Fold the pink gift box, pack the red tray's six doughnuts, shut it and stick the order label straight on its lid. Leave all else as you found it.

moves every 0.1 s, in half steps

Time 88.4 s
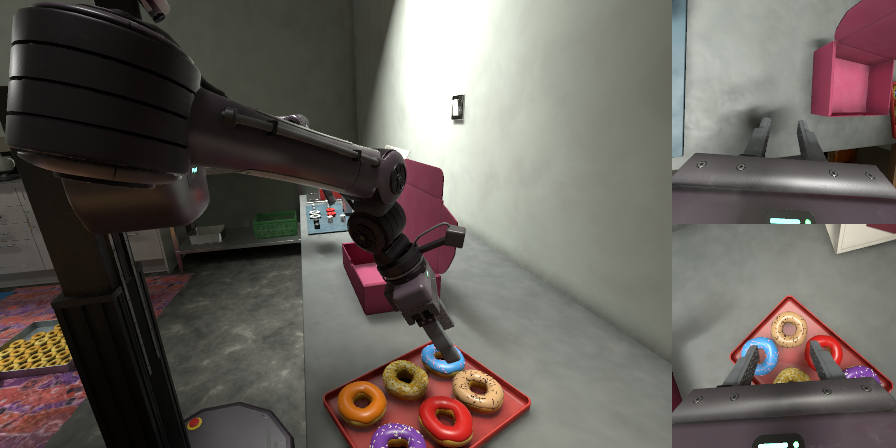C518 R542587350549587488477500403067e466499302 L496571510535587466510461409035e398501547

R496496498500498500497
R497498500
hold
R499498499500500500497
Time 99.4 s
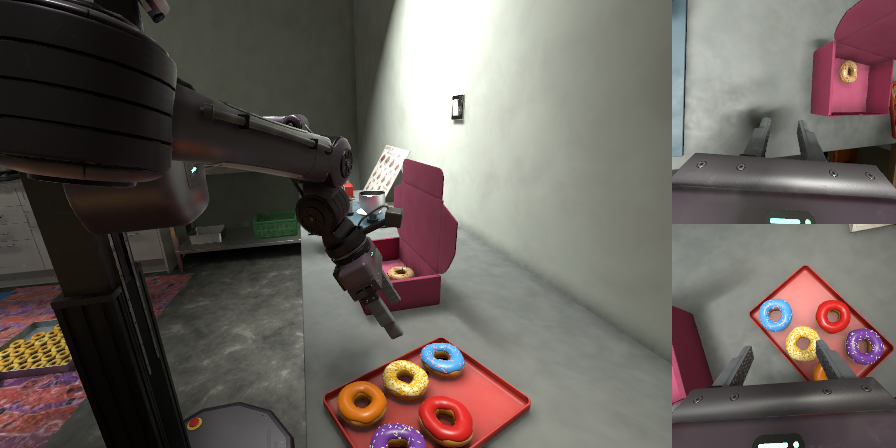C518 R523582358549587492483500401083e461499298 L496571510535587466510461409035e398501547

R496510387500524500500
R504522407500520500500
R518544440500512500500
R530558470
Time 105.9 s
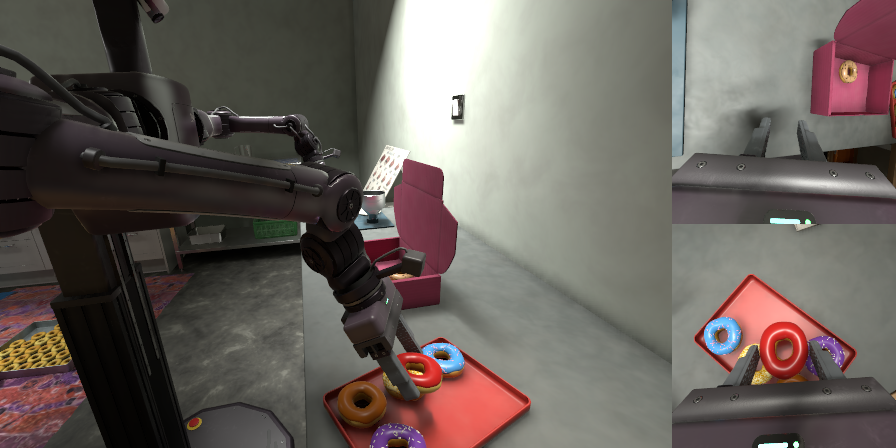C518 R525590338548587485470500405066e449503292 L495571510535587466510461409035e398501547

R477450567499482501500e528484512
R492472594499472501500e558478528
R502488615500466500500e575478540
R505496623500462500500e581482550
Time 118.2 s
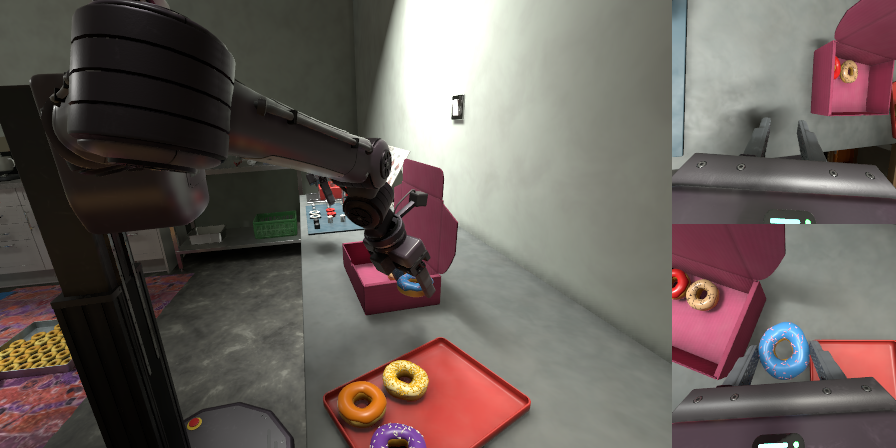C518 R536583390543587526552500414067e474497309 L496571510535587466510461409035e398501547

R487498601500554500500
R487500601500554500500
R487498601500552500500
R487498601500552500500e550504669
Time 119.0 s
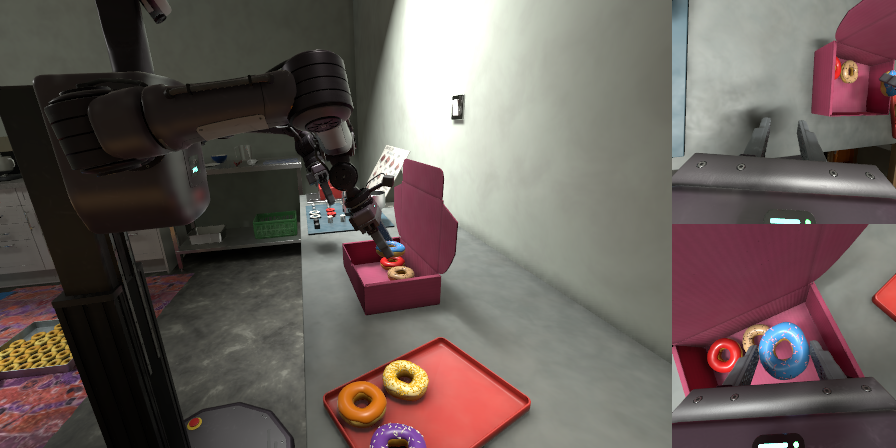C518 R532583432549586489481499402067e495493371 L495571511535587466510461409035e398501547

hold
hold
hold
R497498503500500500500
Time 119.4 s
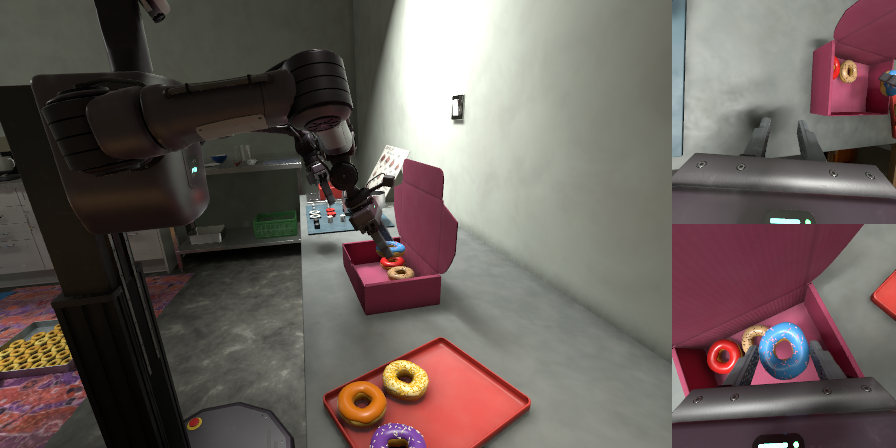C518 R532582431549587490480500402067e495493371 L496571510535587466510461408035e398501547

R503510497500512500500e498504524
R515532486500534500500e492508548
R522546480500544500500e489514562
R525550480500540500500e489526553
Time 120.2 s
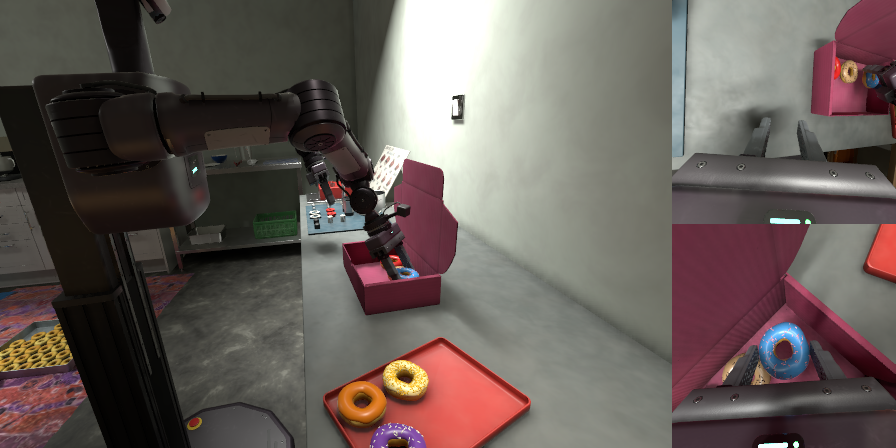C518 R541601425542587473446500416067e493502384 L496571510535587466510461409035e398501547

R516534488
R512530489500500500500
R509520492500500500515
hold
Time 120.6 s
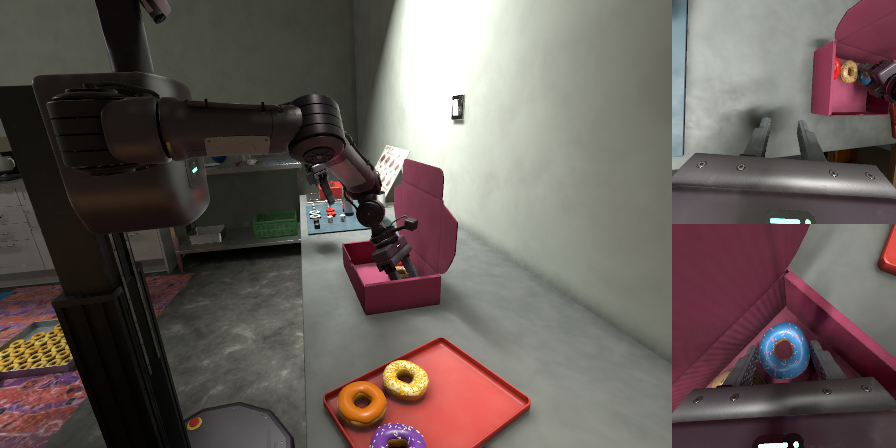C518 R544607424542587473446500416067e492507384 L496571510535587466510461409035e398501547

hold
hold
hold
hold
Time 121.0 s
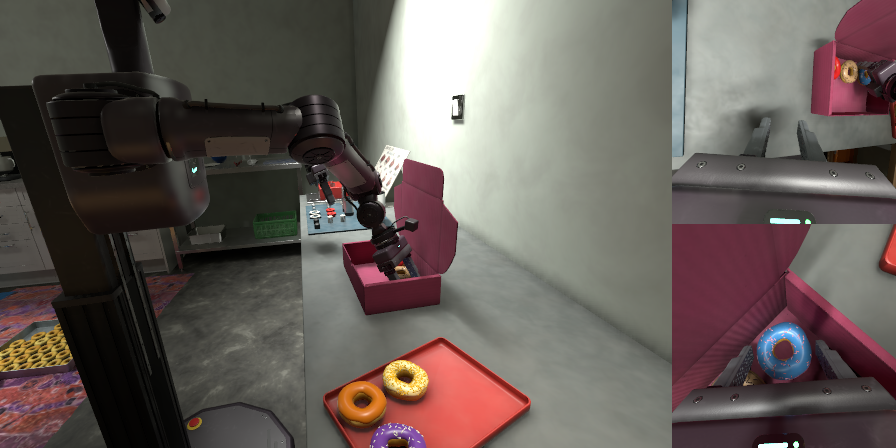C518 R544607423542587473447500415082e492507384 L496571510535587466510461409035e398501547

R497498497
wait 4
R497498497
R496498496
hold
hold
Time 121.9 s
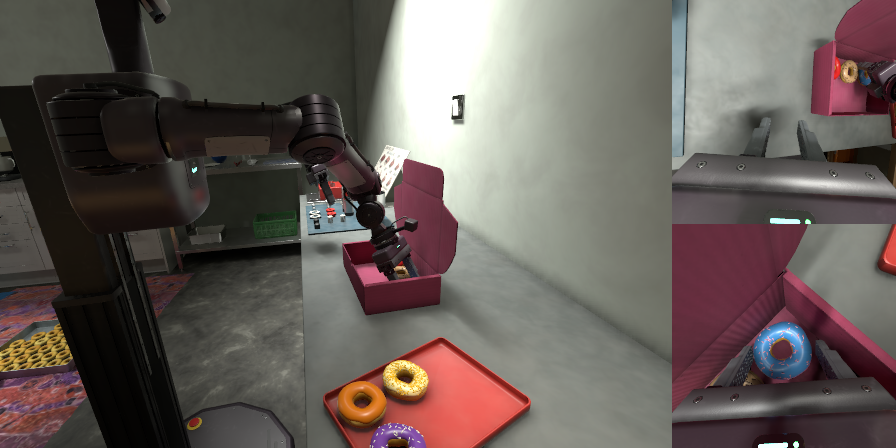C518 R544607423542587473447500415082e492507384 L496571510535587466510461409035e398501547

hold
R487474507
R474448513
R467434517
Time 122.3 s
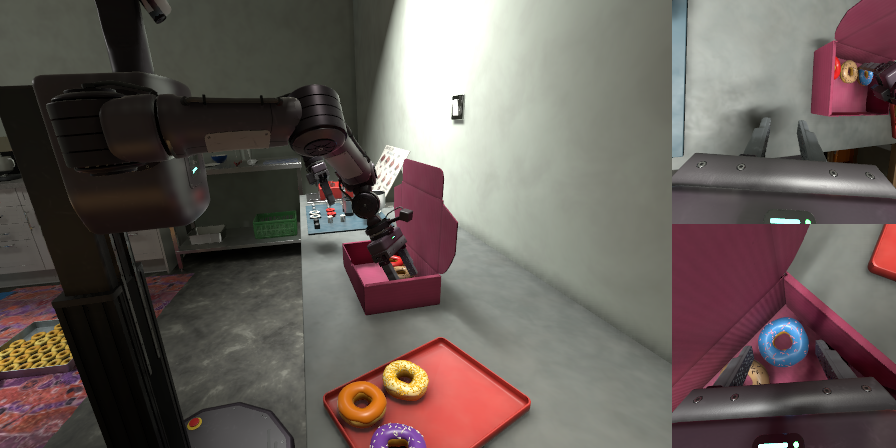C518 R541600425542587473447500415082e493503383 L496571510535587466510461409035e398501547

R465430518500496500500
R468436516500482500500e499446493
R473448509500468500500e501444477
R475458496500462500500e503452459
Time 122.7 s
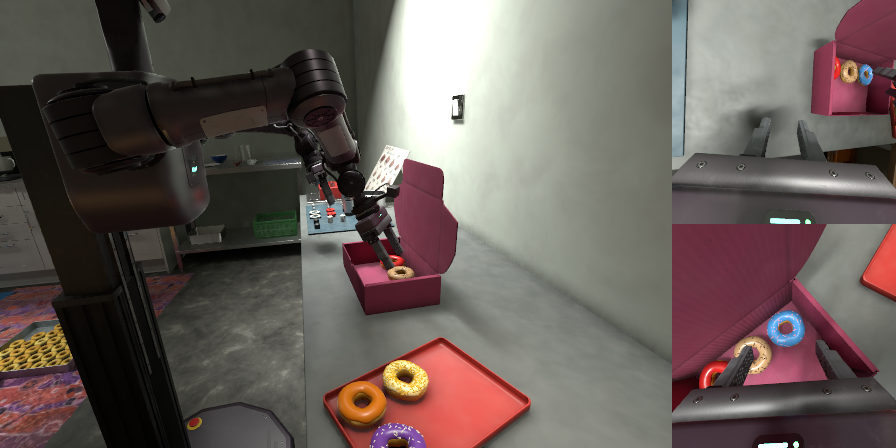C518 R534587429547586481462500407082e493492380 L495571510535587466510461409035e398501547

R475464482501464501500
R475474452500476503500
R475484423500488503500
R476494400501498504500
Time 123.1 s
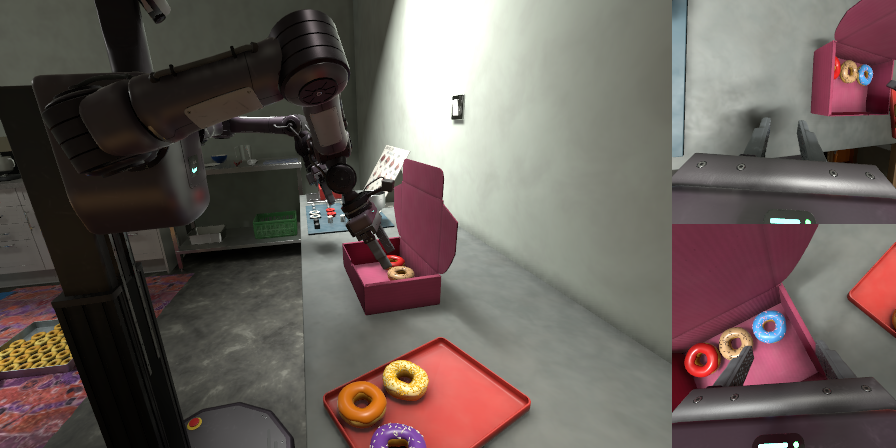C518 R529582417548587489477500403082e494484364 L496571510535587466510461409035e398501547

R474498386501506504500
R474500380501508504500e483488396
R474500380503508506500e475498390
R472498381501508507500e465508385
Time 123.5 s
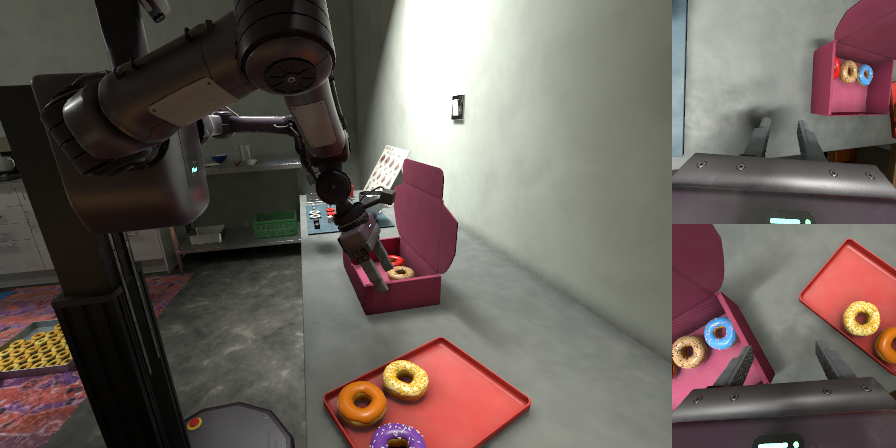C518 R523582390543589488472501404082e490482339 L496571510535587466510461409035e398501547

R471500380500508506500e454510388
R474500380501508504500e440508390
R475500384501506504500e429520394
R482510397500506503500e429542402
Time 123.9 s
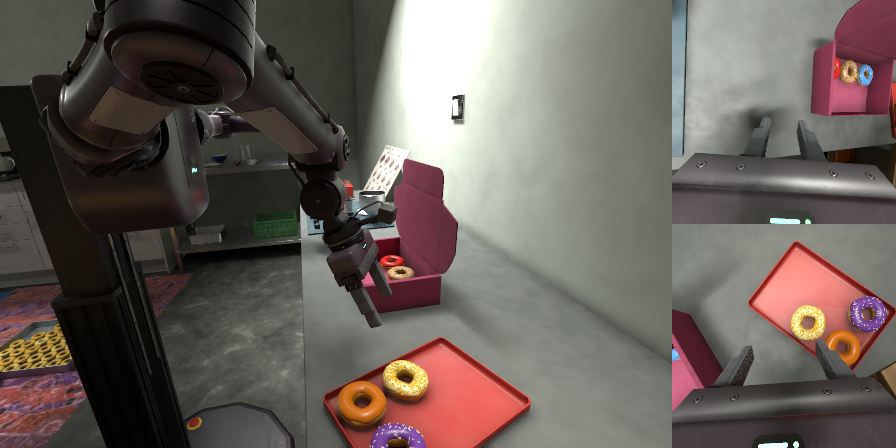C518 R517583365540591487467501406082e476485313 L496571510535587466510461409035e398501547

R492524415500506503500e439556425
R508546444e465552459
R520558471e498540491
R516540491e510522505
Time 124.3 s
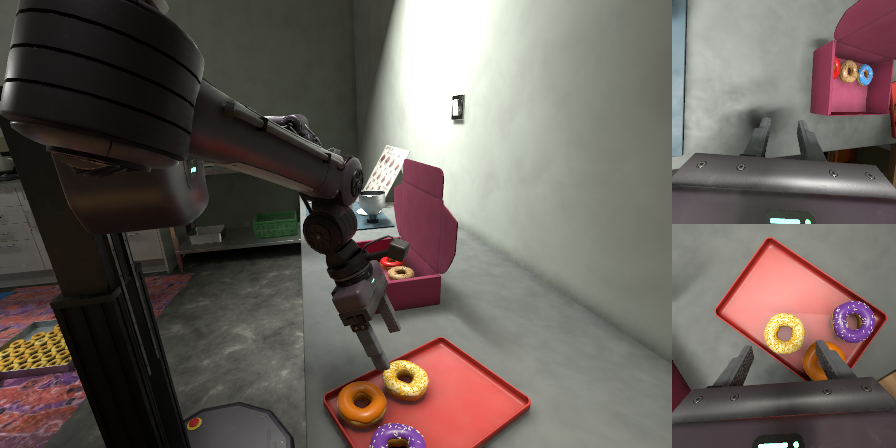C518 R520593354538591485465500406082e467496303 L496571510535587466510461409035e398501547

R504512499
hold
hold
hold
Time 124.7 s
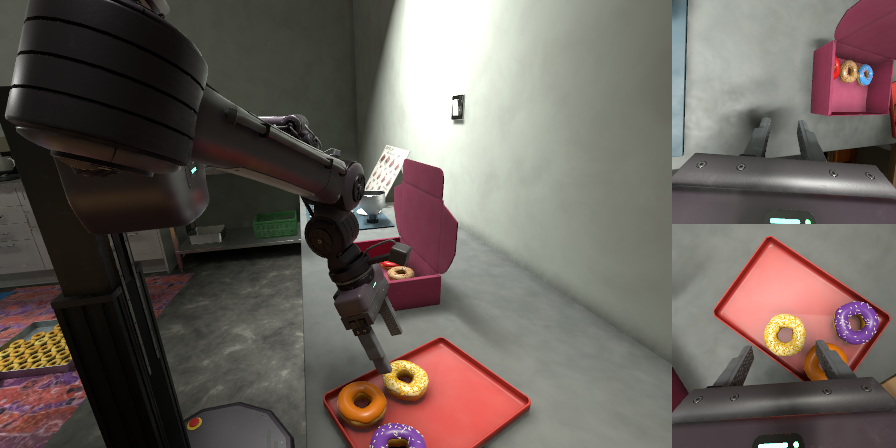C518 R520593354538591486465500406082e467497303 L495571510535587466510461409035e398501547

hold
R500500500
R501500501
hold
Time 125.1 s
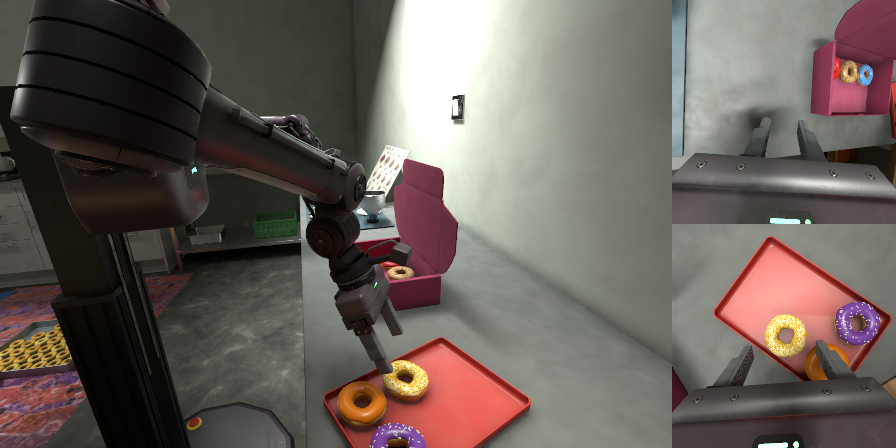C518 R520594355538591486465500406082e468497303 L496571510535587466510461409035e398501547

hold
hold
R506516495
R516532491e506522503
R517536489e507526502
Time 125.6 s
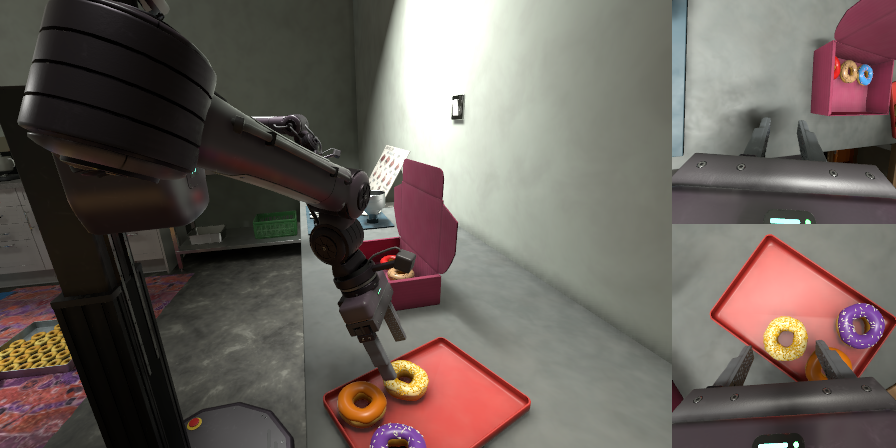C518 R522597354538591486465500406082e468499303 L495571510535587466510461409035e398501547

R515534489
R514530492
R512526495500500500497
R509524495500500500496
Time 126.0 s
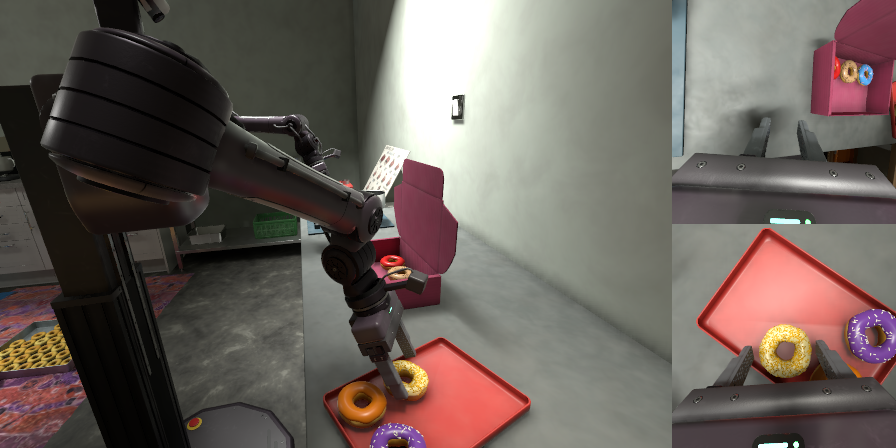C518 R526604352538591485465500406082e470502304 L496571510535587466510461409035e398501547

R507522496
R504514496
R500504497501500499497
hold
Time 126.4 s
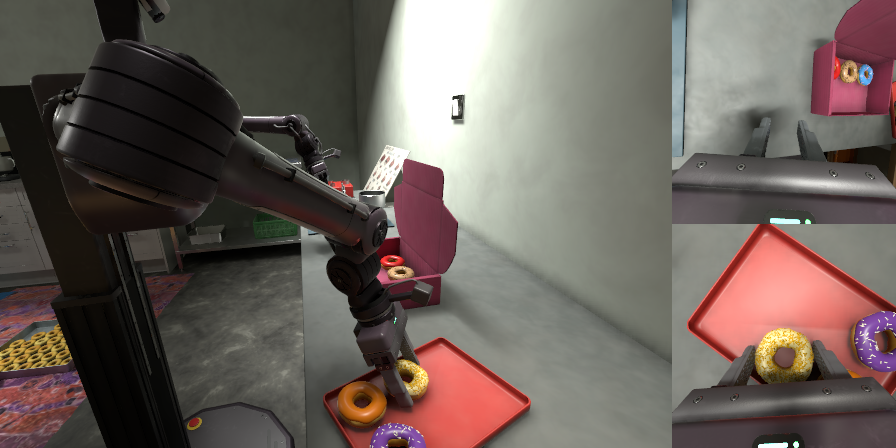C518 R527608352538591486465500406075e471503305 L496571510535587466510461409035e398501547

R497498500500500500497
hold
R500498500
hold
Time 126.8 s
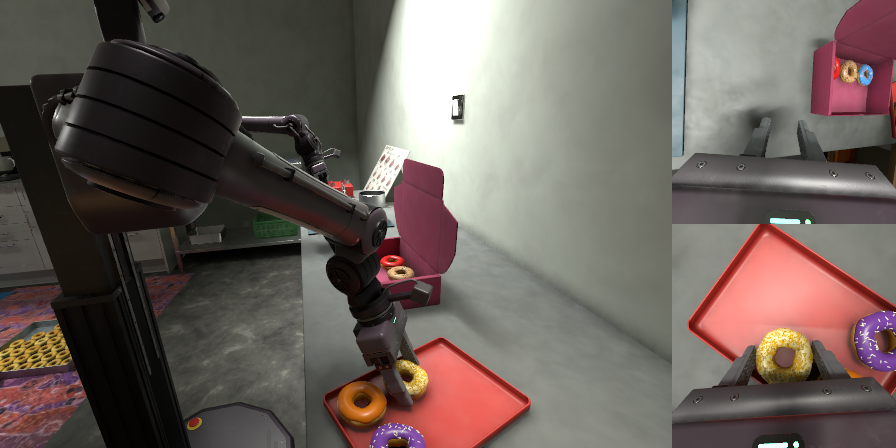C518 R527608352538591486465500406073e471503305 L496571510535587466510461409035e398501547

hold
R499498499500500500497
R499498499500500500496
R499498499500500500509
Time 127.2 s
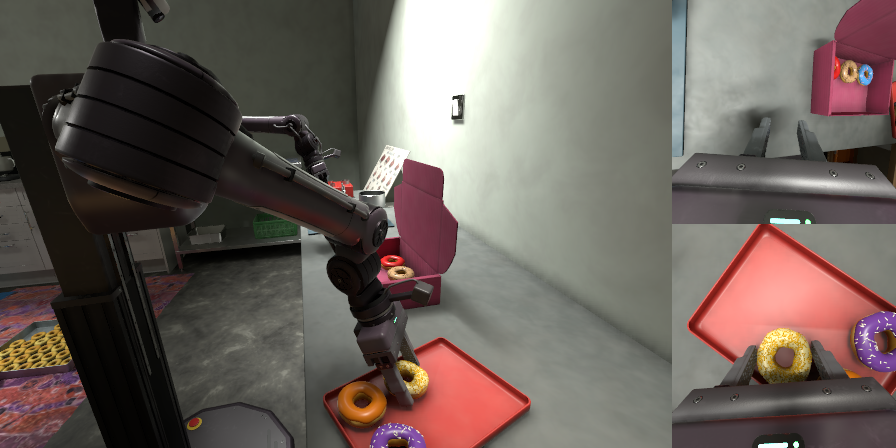C518 R527608352538591486465500406070e471503305 L496571510535587466510461409035e398501547

R497498500500500500497
R497498500500500500496
R499498499500500500509
R499498499500500500509
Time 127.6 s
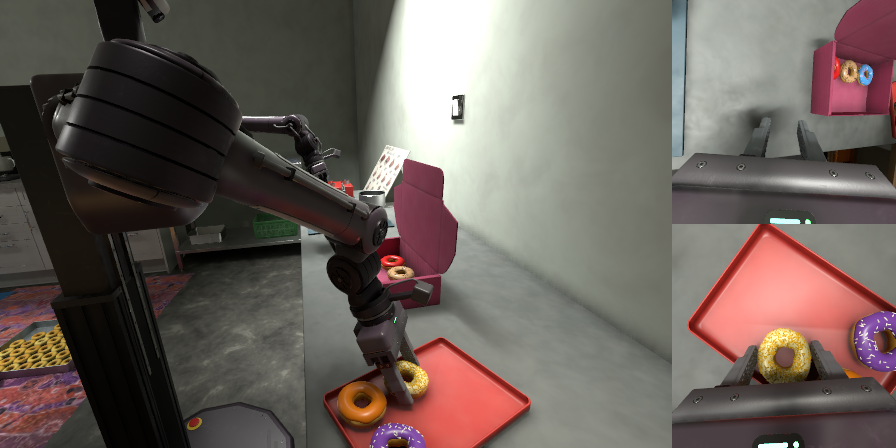C518 R527608352538591486465500406069e471503305 L496571510535587466510461409035e398501547

R499500499500500500497
hold
hold
R497498500
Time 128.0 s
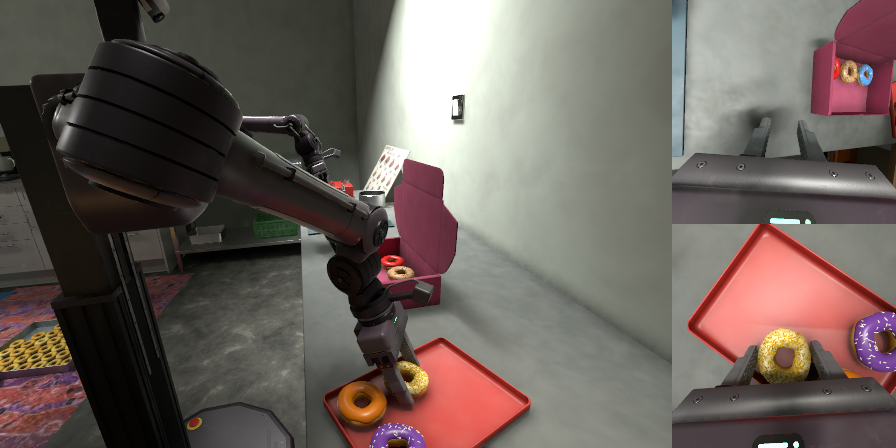C518 R527608352538591485465500406069e471503305 L496571510535587466510461409035e398501547

hold
hold
R490476504
R479450506
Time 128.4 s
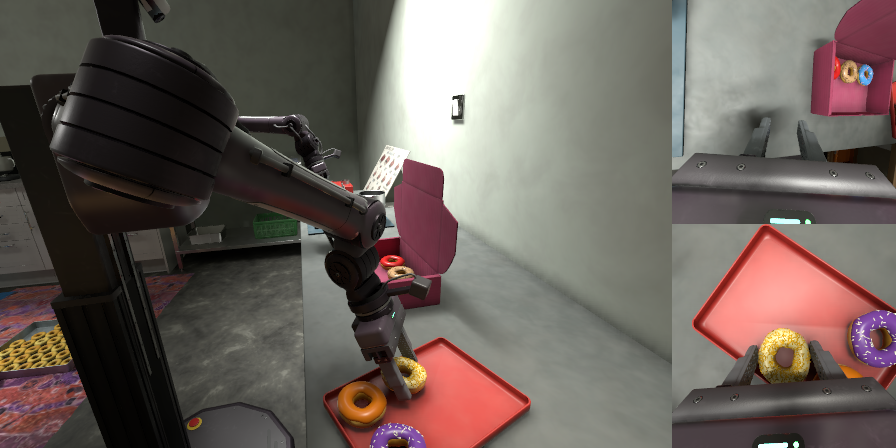C518 R526604352538591486465500406068e470502305 L496571510535587466510461409035e398501547

R470434509
R465426513
R466424523500498500500e496474498
R470430536500494500500e508472509
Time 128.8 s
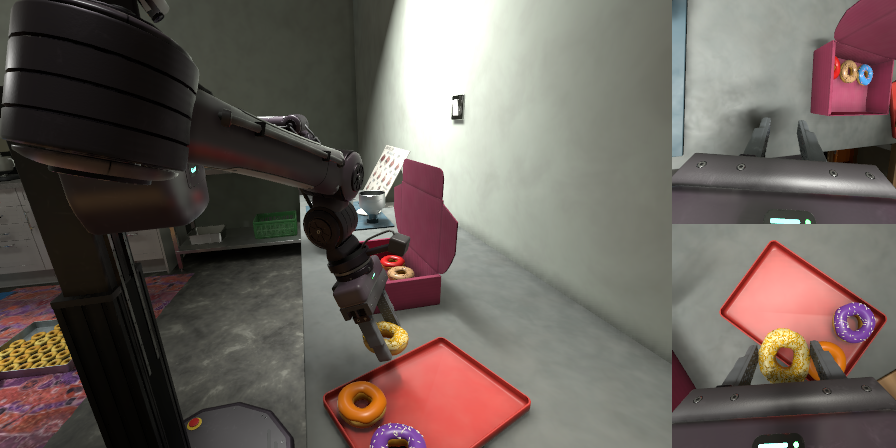C518 R519588357539591487466500406067e467498302 L495571510535587466510461409035e398501547

R478450561500484500500e531478528
R484472586499476501500e552482547
R488486606499470501500e565480568
R492496616500468500497
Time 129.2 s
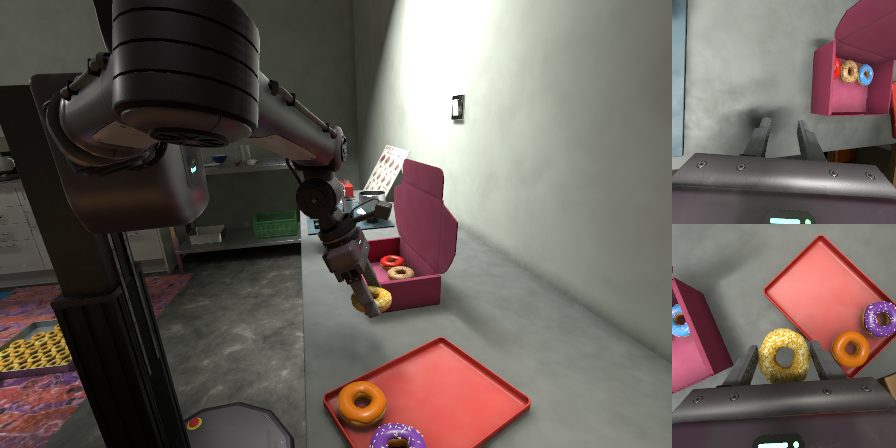C518 R516583377540591493485499401067e476493311 L496571510535588466510461409035e398500547

R494498617500466500496
R492498619500466500509
R491498617501466499500e546496585
R491498617503466500497e537496585
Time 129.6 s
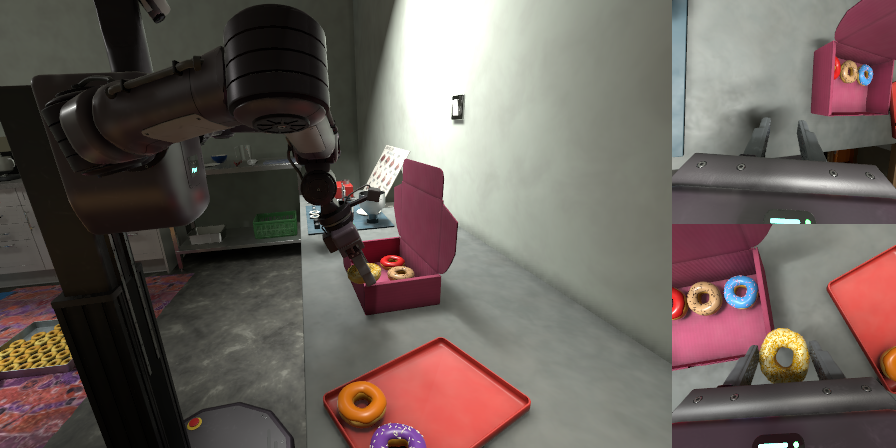C518 R515583404541591504511499401066e488492330 L496571510535587466510461409035e398501547

R492498619503466500496e532500588
R492500616500466500509e526504587
R492498616500466500509e519506583
R493498607503468500500e512506576
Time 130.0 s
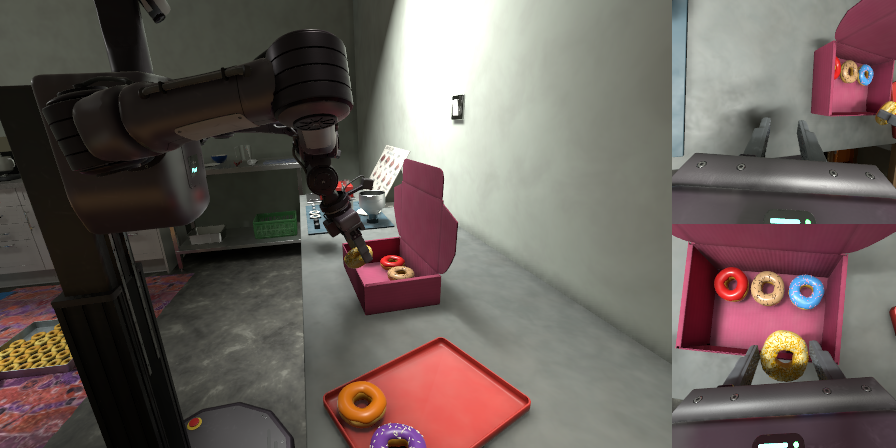C518 R514583430538592514537499407066e494492350 L496571510535587466510461409035e398501547

R494498565503480500497
R495498518501494499509
hold
R499498493
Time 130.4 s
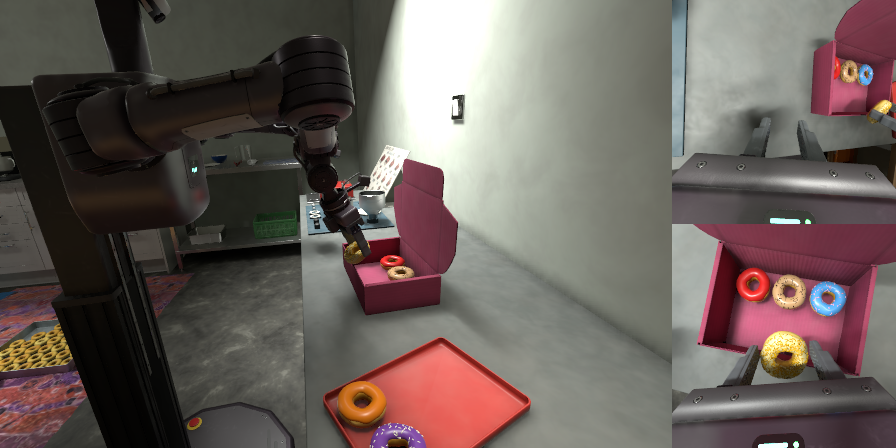C518 R513583436537591517542500409066e495492355 L496571510535587466510461409035e398501547

hold
hold
hold
hold
hold
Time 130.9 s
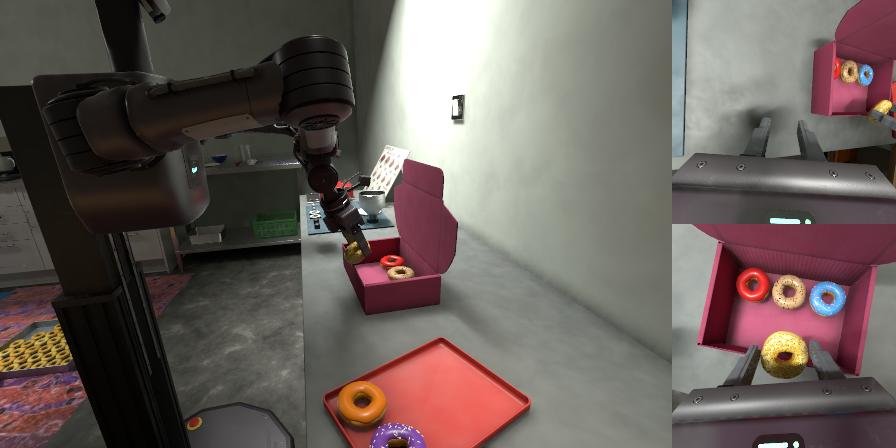C518 R513583436537591517542500409066e495492355 L496571510535587466510461409035e398501547

hold
hold
hold
R499498496
hold
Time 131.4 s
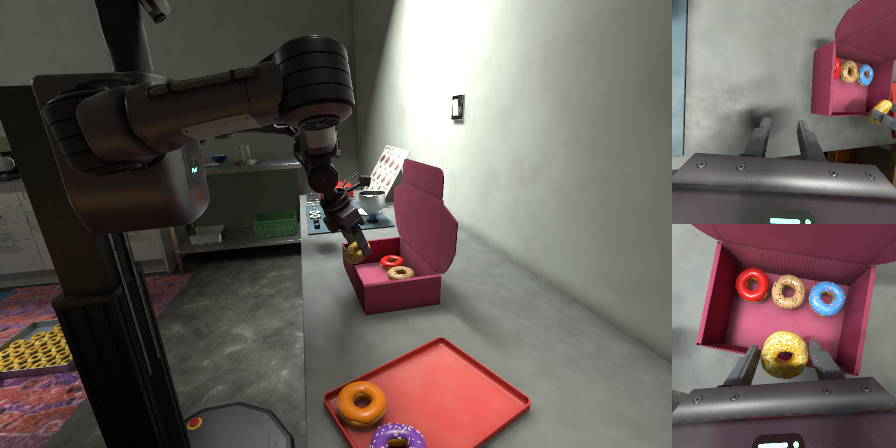C518 R513583435537591517542500409066e495492355 L496571510535587466510461409035e398501547

hold
hold
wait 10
R515504508
R533510518
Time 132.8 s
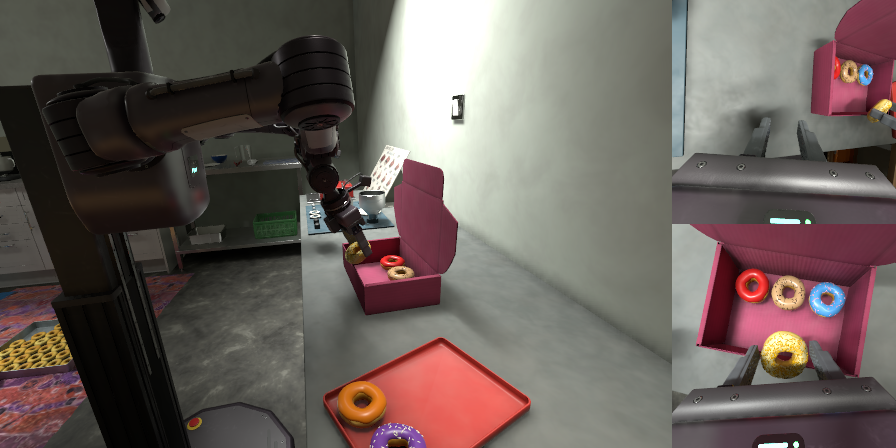C518 R515583436537591517542500409066e495493356 L495571510535587466510461409035e398501547

R537514520
R532518517
R522530509
R510542505
